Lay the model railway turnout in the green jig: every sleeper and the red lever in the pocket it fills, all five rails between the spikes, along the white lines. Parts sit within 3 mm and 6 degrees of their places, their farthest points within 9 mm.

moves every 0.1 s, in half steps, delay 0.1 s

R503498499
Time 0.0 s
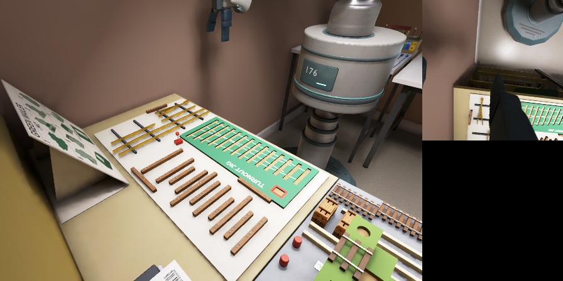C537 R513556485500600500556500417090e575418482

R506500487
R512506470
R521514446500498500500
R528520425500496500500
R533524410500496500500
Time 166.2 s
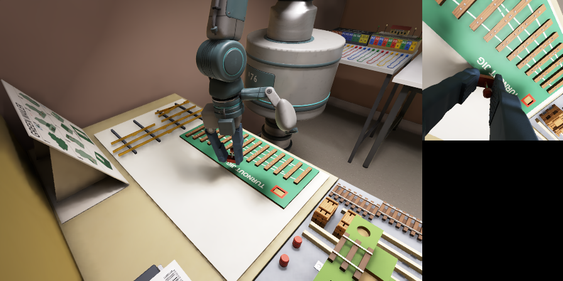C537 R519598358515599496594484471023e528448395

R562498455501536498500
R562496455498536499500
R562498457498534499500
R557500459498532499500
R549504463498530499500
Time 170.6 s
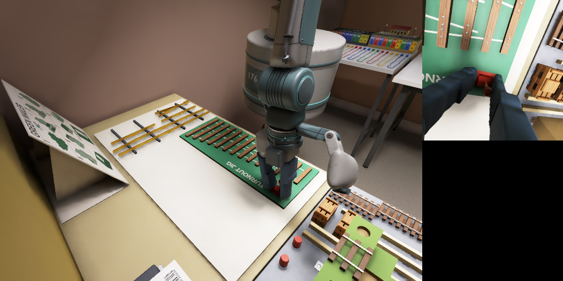C537 R543606339511599488567484428027e546455383

R498442506501498498500
R489448522506498495500
R475460538509498492500
R455476561514498488500
R441486580519498485483
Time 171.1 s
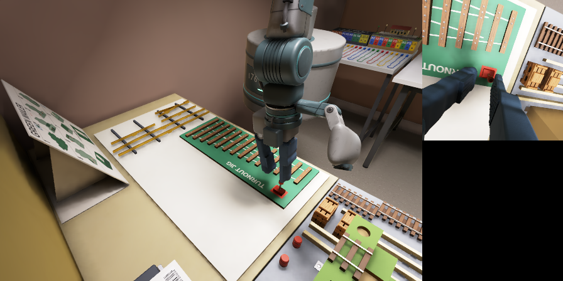C537 R541594342515599491567484428027e544446390

R434494588522498484500
R436498591522498482500
R435500593522498482500
R435498593524498483500
R436498591524496484500
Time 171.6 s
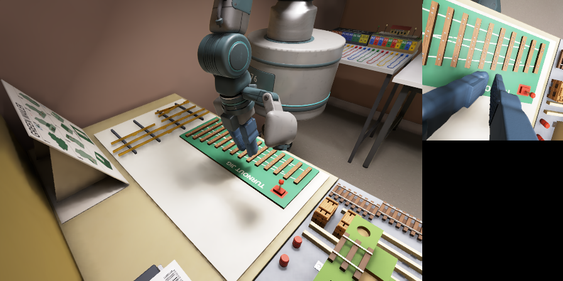C537 R525593364529595509566486426009e528447396

R436500591524496484500
R434498590522496482500
R433498592522498482500
R436498591524498484500
R436500591524496484500
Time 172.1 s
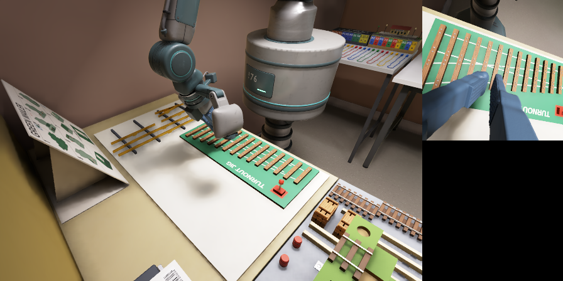C537 R508593387544586528566490426009e510454403

R436500591524496483500
R433500592524496483500
R436500591522496484500
R436500589522496484500
R436498591524496483500
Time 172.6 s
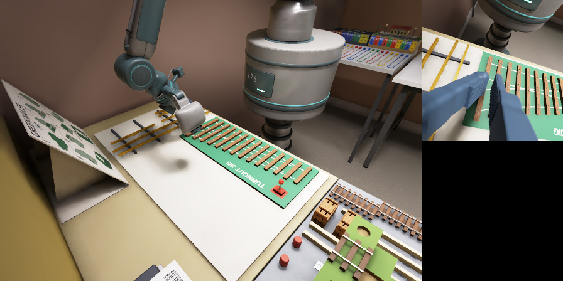C537 R491593410555571545567495426009e495466411

R436500589524496483500
R443508581521496486500
R451518568519496487500
R466526548513498492500
R480530529508498496500
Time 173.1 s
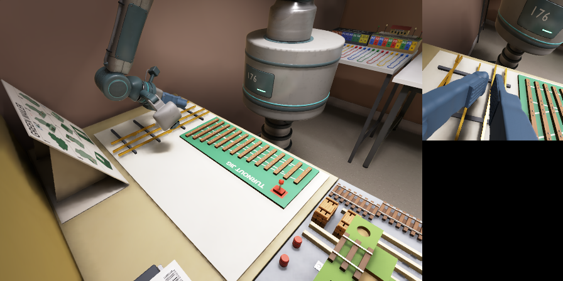C537 R475595431563553557568499427009e483482420

R494518513
R501506504
hold
R503498499500500500500
hold
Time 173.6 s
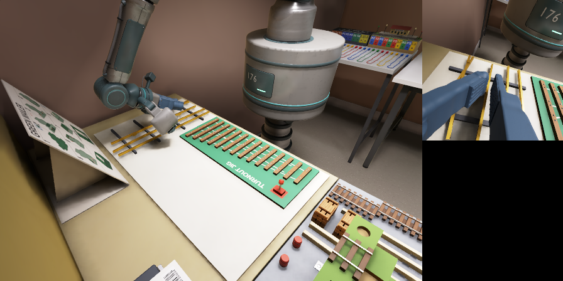C537 R473599435564549559568500427009e480489422

hold
R502498501
hold
hold
R503498499
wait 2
R502498501
hold
R502502501
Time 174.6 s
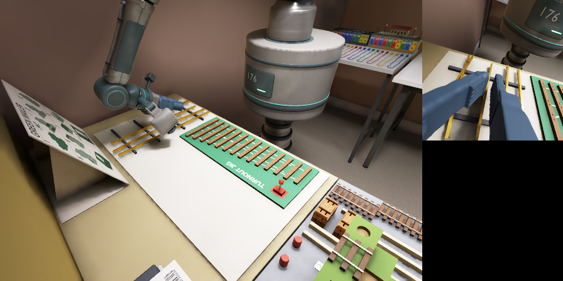C537 R473599434564549559568500427009e480489422

R502508501502498501500
R502514501504498501500
R502520501
R501522503
R499516504
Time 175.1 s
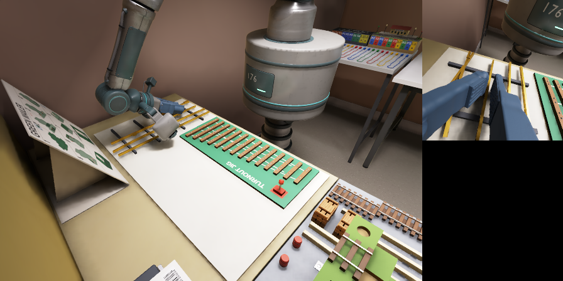C537 R473603434563548561569501427009e480493421

R499510504
R501506503
R502504501
hold
R500500500499500502491
hold
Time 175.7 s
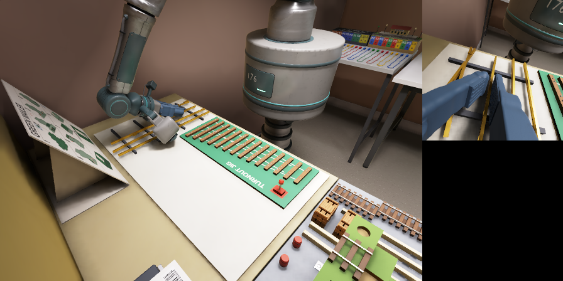C537 R472605435563548561569502427009e480496421

hold
hold
hold
hold
hold
hold
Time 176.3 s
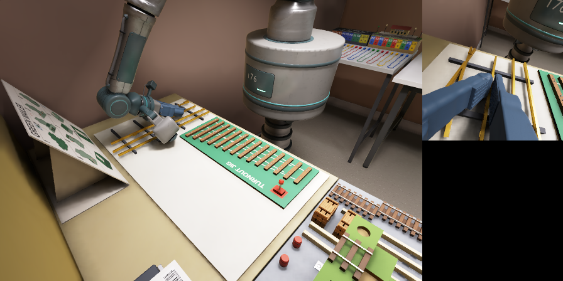C537 R472605435563548561569502427003e480496421

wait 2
R502480501
R503460499
R514454488500508500500
R527466475500518500500
R539480462501528498500
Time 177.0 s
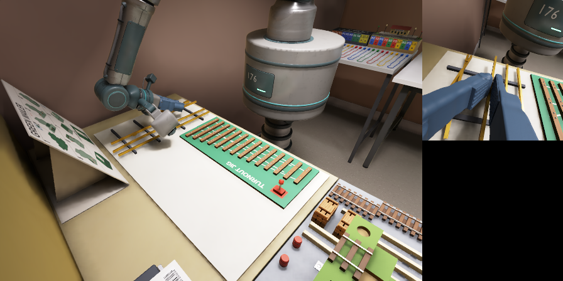C537 R474599433565549558566502425003e480490421

R549488452498534499500
R554494448498538499500
R555496446498538499500
R555498446501538498500
R555498446500538500500
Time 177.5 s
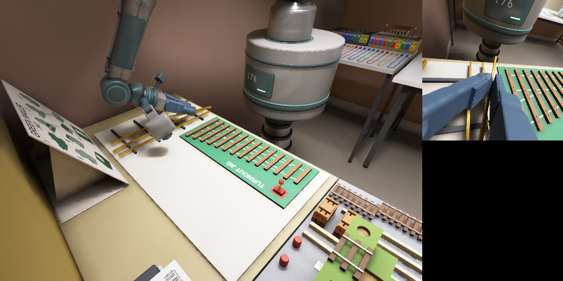C537 R486597421579549536541501409003e481486422

R554498448498540499500
R552498447498540499500
R552498447498540499500
R553498445498538499500
R555498446498538499500
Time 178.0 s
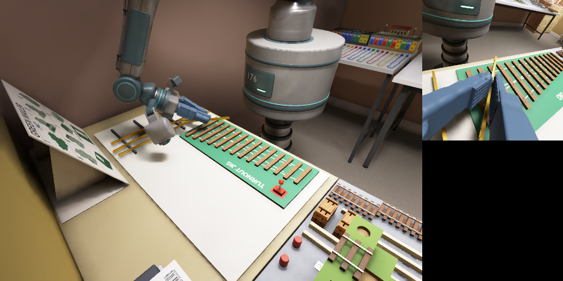C537 R500597407587549508508501400003e482481422

R555498446500538500500
R555498446500538500500
R553498445498538499500
R552498447497538501500
R554500448498538499500
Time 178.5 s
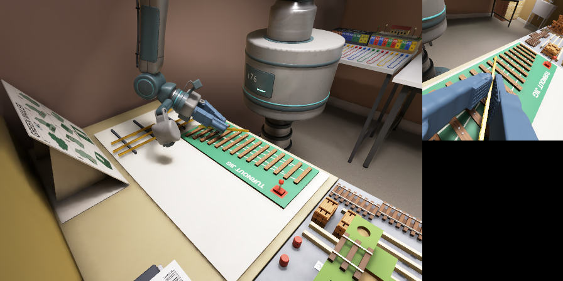C537 R514597393585548479475501403003e484475422

R555498446498538499500
R553498445500540500500
R553498445499540502500
R554498448498538499500
R549498450498534499500
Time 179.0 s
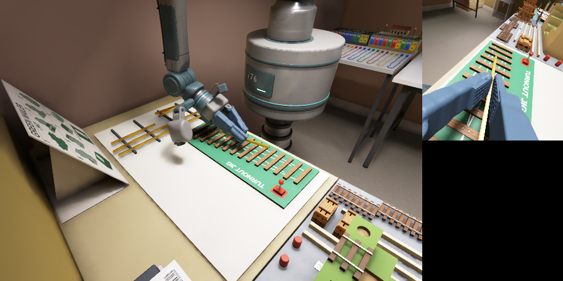C537 R527597379572549451444500417003e488471417

R543500457500530500500
R536502467499524502500
R526502477499518502500
R514500490498510499500
R505498497
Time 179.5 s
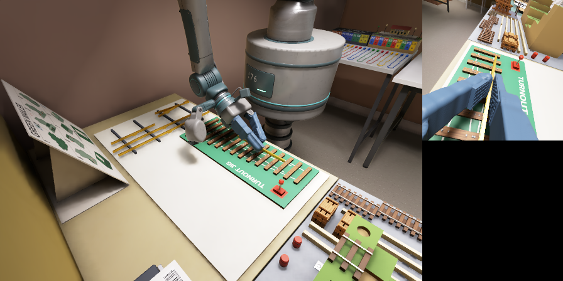C537 R537598370560549437427500431003e494471409

hold
hold
R504508499503498499500
R507518498505498497500
R505522497
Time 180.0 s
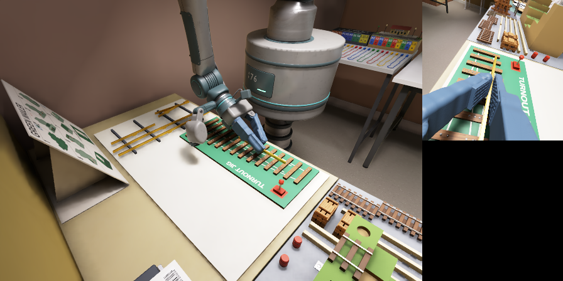C537 R537599370561549437427501431003e494472408

R502516501502500501500
R501510503
R501506503
R502504501
R502502501
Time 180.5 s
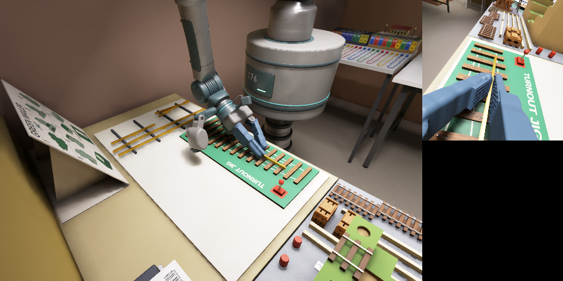C537 R538603370561549438427503431003e494476407

R501500503
hold
hold
R502498501500500500510
hold
hold
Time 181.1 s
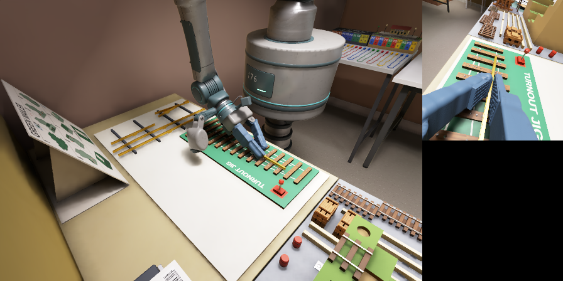C537 R538603370561550438427503431003e494476407

hold
hold
R501502503500500500493
hold
hold
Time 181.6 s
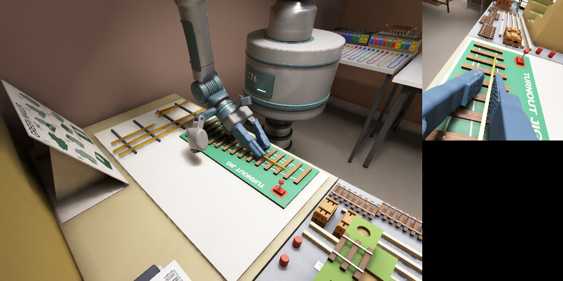C537 R538603369561549438427503431016e494476407

hold
R501500503
hold
hold
R501482503
R497466503
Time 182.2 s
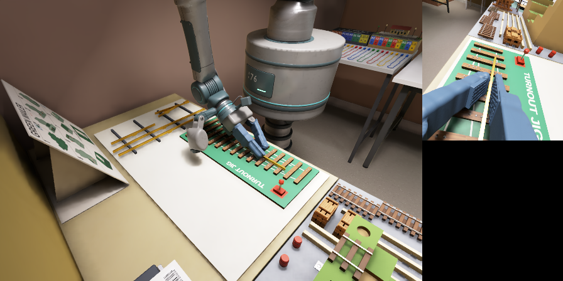C537 R538603370561549438427503431007e494476407

R481470509500508500500
R458486512500518500503
R433496519500528500500
R418496522497534501500
R412496525497538501500
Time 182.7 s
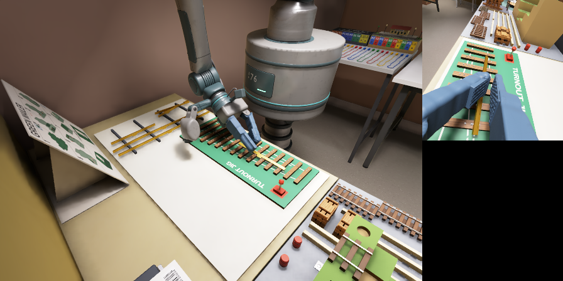C537 R530599372553550431420503440007e491472413

R412498525499538502500
R413498523500536500500
R413498523500536500500
R413498523499538502500
R415498524499538502500
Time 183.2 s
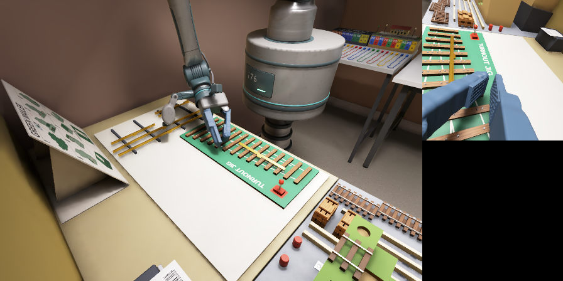C537 R507598377528549418405502469009e482472428

R413498523499538502500
R413498523500538500500
R413496523500538500500
R416496522499538502500
R416496522501536503500
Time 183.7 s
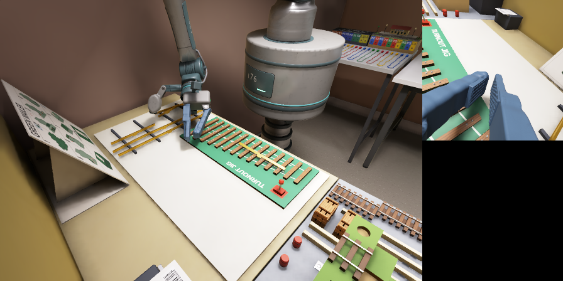C537 R484598383499549413400502503009e478472438

R416498522501536503500
R413496523499538502500
R413498523499538502500
R414496521499538502500
R416496522500538500500
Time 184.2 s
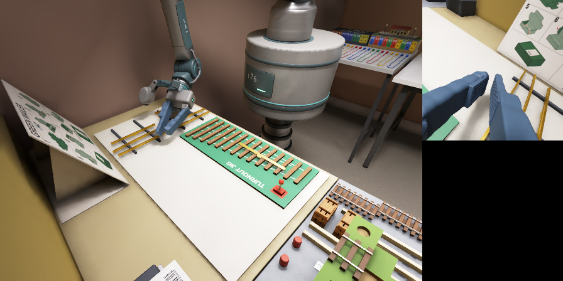C537 R461598389470549418406501535009e477472441

R416496522500538500500
R416496522501538503500
R423498520501536503500
R430498516502532501500
R446498512500524500500
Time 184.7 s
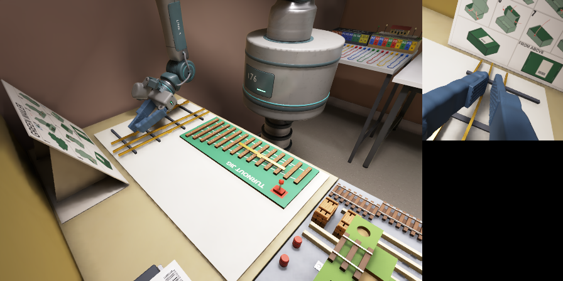C537 R439598394445549433423500564009e478472439

R462496509500518500500
R481498507
hold
R502498501
hold
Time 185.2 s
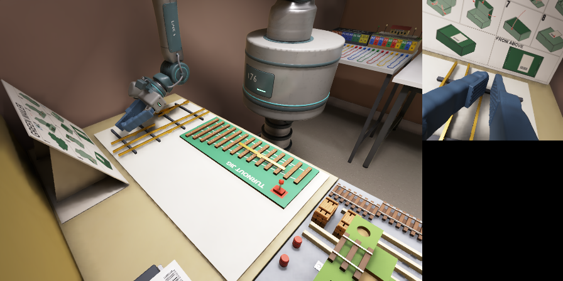C537 R429599396437549441432500573009e478472438

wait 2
R508504496501500498500
R511510493499500496500
R511510493
R505508497
R502514501
